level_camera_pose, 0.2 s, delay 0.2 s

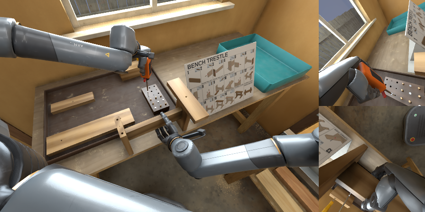R 16 554 330, -43 1 90, 1 100 0, 63, tips 17 5 124, 27 84 125, 6 85 124, -16 85 121. L -62 423 523, 1 100 4, -28 4 -96, 35, tips 17 -19 123, 26 -70 125, 6 -70 125, -14 -62 121. Base. Camera 1498, 0 80 60, 100 0 0
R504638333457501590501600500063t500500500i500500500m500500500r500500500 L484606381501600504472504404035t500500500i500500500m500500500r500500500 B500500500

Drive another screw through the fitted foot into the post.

R504640332457501590501600499048t505551487i501477497m497486497r496494500 L484601381501600504472504404020t506459485i497531488m500519492
